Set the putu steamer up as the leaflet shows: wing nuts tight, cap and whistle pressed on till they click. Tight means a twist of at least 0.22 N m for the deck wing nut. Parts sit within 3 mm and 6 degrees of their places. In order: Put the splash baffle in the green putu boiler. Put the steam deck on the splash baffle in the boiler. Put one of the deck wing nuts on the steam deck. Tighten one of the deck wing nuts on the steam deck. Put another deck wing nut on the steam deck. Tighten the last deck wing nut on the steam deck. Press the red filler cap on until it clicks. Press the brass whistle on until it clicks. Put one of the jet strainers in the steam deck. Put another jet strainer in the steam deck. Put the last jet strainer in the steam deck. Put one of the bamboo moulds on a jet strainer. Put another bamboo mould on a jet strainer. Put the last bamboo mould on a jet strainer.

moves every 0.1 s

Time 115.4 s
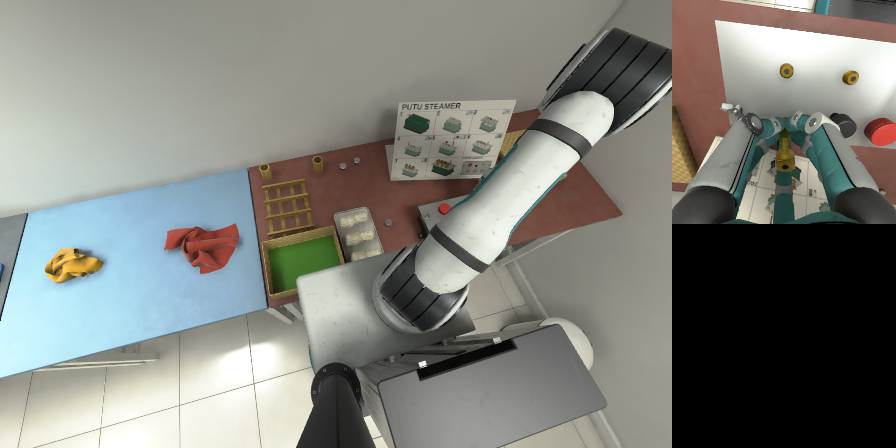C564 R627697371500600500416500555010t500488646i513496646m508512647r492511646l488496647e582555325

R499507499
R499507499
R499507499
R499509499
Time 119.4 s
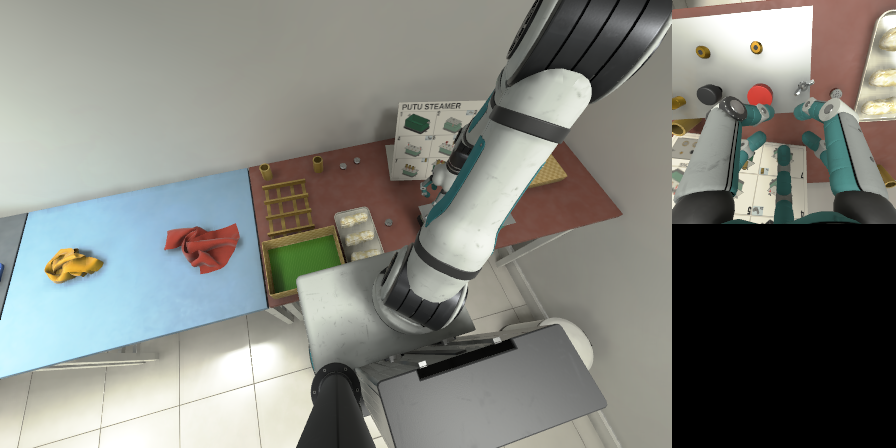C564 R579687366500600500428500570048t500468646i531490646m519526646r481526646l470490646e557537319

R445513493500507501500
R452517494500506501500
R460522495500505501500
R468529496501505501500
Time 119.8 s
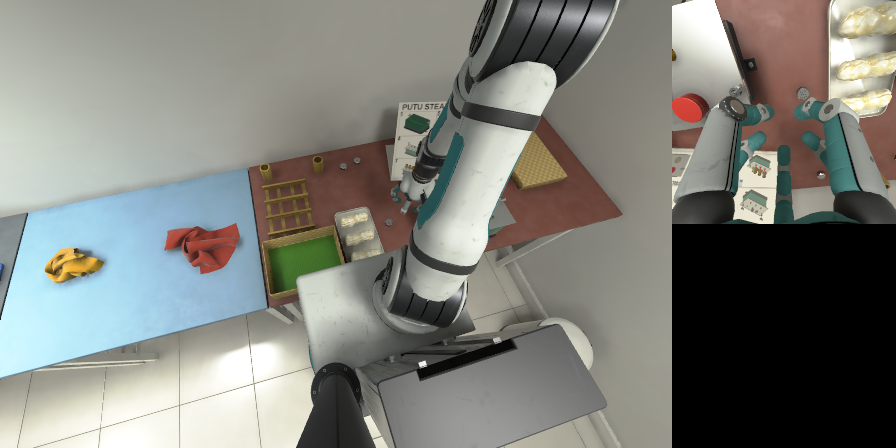C564 R559695364500600500435500576048t500468646i531490646m519526646r481526646l470490646e549539325

R475534496501505500500
R483538497500504500500
R489538499500503501500
R495533499500503501500
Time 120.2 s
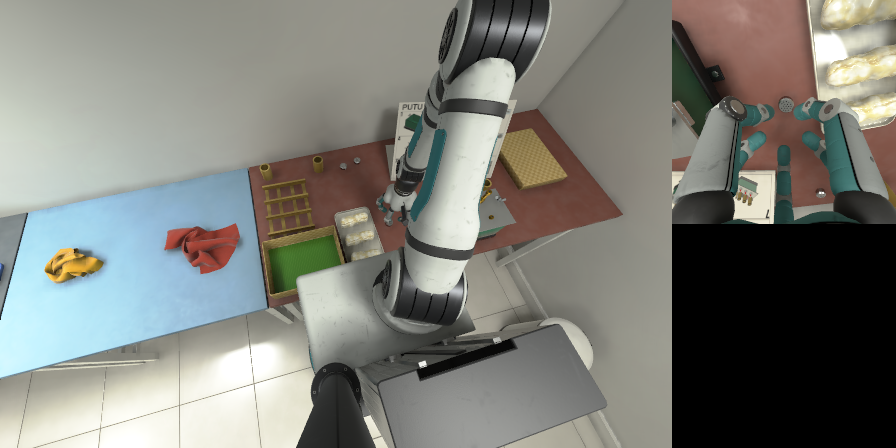C564 R550711363500600500440500580048t500468646i531490646m519526646r481526646l470490646e546550338

R499526499
R500518498
R500510499501500500500
R500504499
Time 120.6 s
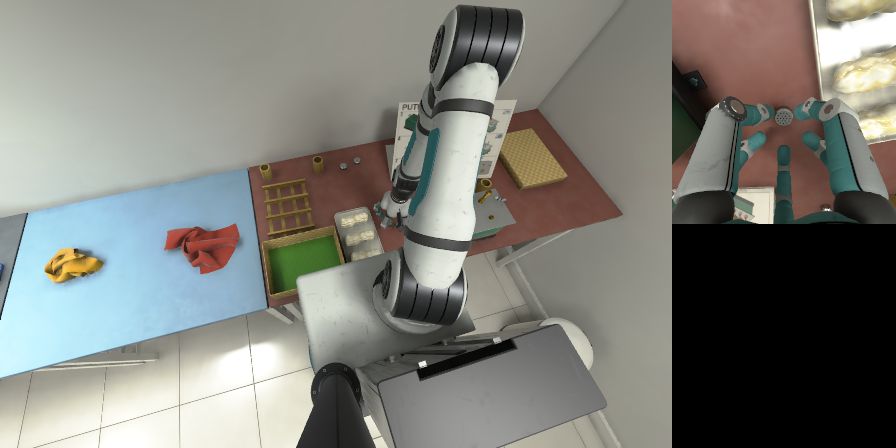C564 R550720363500600500442500581048t500468646i531490646m519526646r481526646l470490646e547557344

hold
hold
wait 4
R501500500
hold
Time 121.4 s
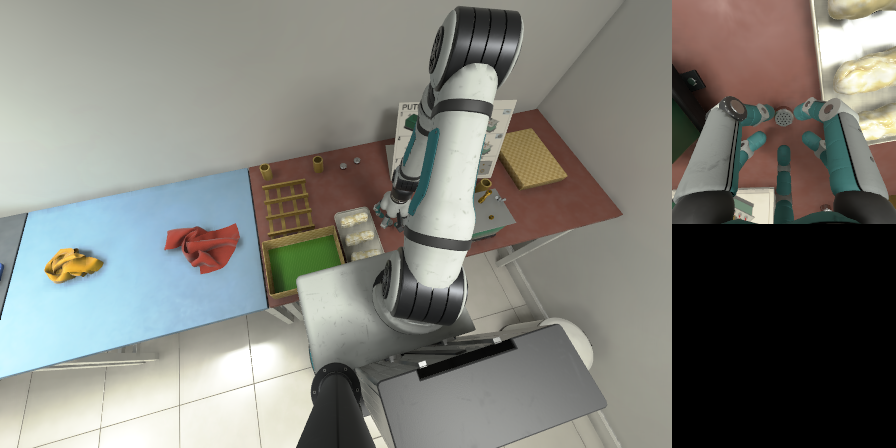C564 R550720363500600500442500581048t500468646i531490646m519526646r481526646l470490646e547557345

hold
R501499499
hold
R501500499i499500500l501500500
R501508498500504500500t500504500i496501500m498497500r502497500l504501500
R501517497500507500500
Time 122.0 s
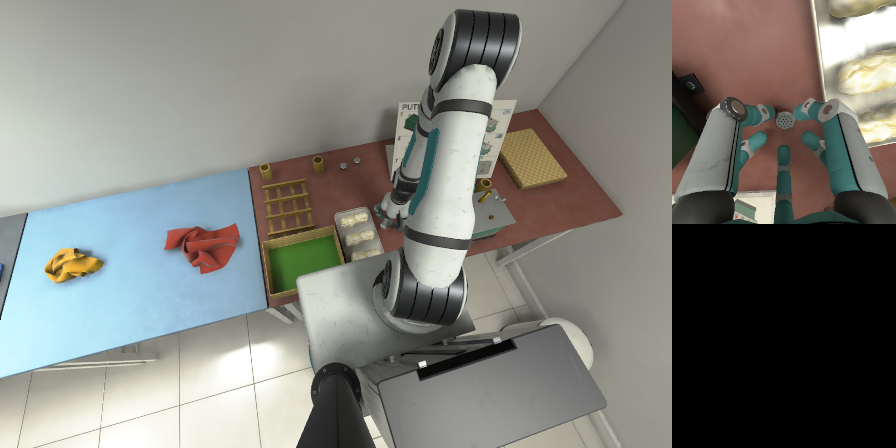C564 R550723362500600500445500583045t500470646i529491646m518525646r482525646l471491646e548559346

R500518498500505500500t500504500i496501500m497497500l504501500
R500513499500502500500t500504500i496501500m497497500r502497500l504501500
R500507498t500504500i496501500m497497500r502497500l504501500
R501503499t500504500i496501500m498496500r502497500l504501500
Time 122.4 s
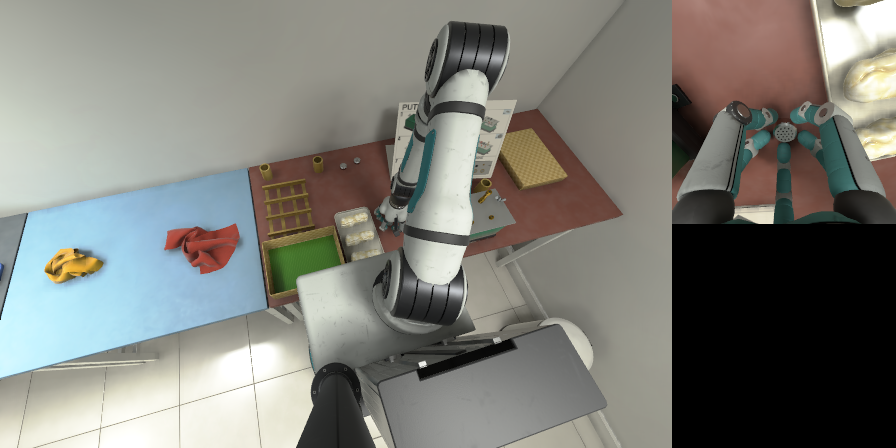C564 R550728362500600500447500585036t500475646i524492646m515521646r484522646l476492646e548564349

R501500499t500504500i496501500m498496500r503497500l504502500
Rt500504500i496501500m498496500r503497500l504502500
R500499499t500504500i496501500m497497500r503497500l504502500
Rt500504500i496502500m497496500r502496500l505501500
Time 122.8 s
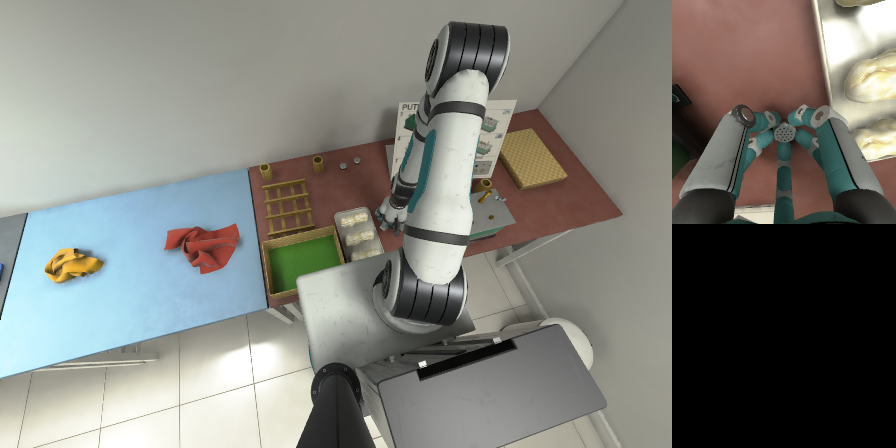C564 R550728362500600500447500585027t500479646i520493647m513518647r487518646l480494647e548564349

Rt500499500i495502500m500501500r502496500l505501500
Rt500501500i499500500m499499500r500499500l501500500
R500499499t500505498i493502496m495493496r504495497l507502496
R500493499t500510495i486504492m491487492r508489493l514504492
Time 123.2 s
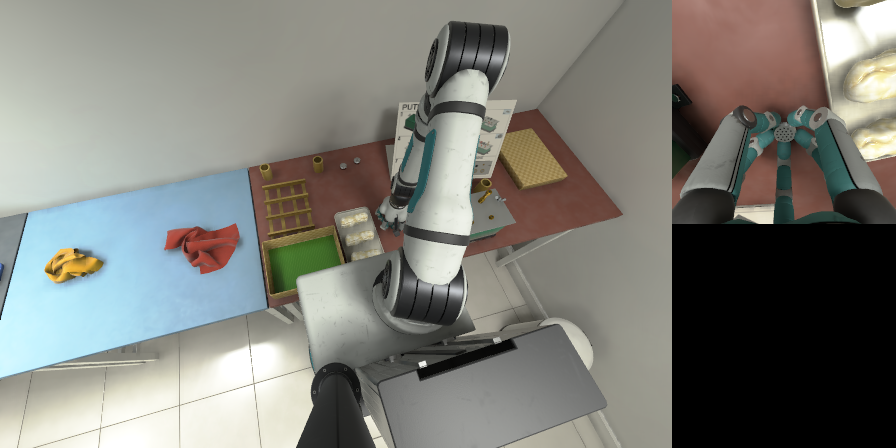C564 R550728362500600500447500585025t500480646i519494647m512517647r488517646l481494647e548564349

R500484499t500513493i482506489m488484489r511485490l519506489
R501473499m489485490
R501464499500501500500
R504456499500502500500r510487491l517505490
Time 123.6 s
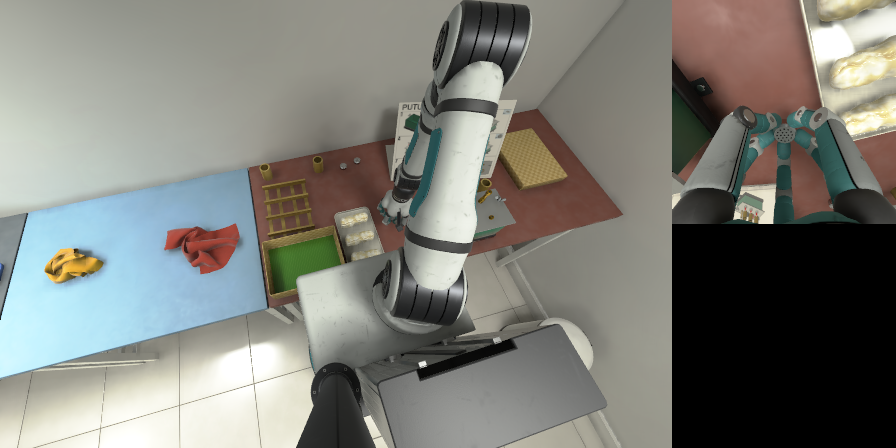C564 R550715362500600500448500586023t500481646i519494646m512516646r488516646l482494646e547555342

R507452499500503500500
R512453498499503500500
R516457498499503500500
R522461498500503500500
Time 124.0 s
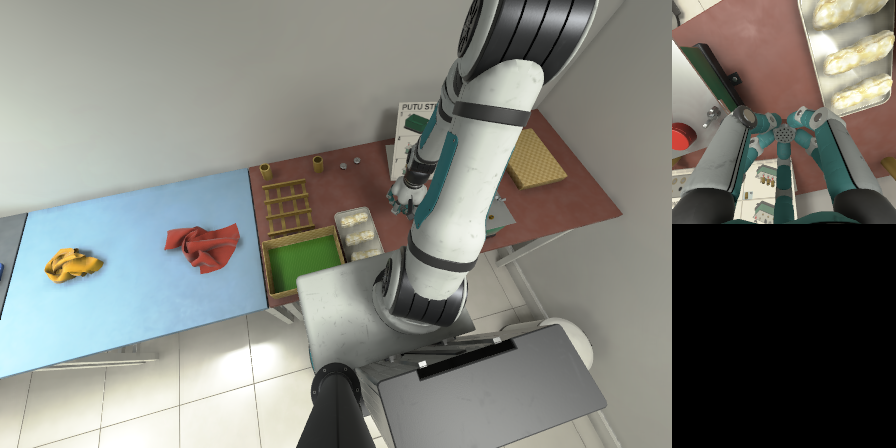C564 R556695362500600500452500588023t500481646i519494646m512516646r488516646l482494646e547540326

R528463497500503500500
R532469496500503500500
R535475496499503500500
R538481496499504500500
